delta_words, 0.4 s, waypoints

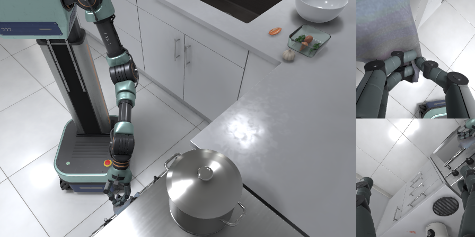R -530 543 407, 0 100 0, 100 0 0, 126, tips 0 -75 146, 12 74 147, -12 74 147. L -232 1051 449, -17 83 -54, -99 -12 12, 0, tips 0 8 145, 12 -7 146, -12 -5 144. Camera 1780, 0 78 63, 100 0 0

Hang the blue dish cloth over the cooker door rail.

R right 0 L right 0 open 67t500537501i500464501m500461503
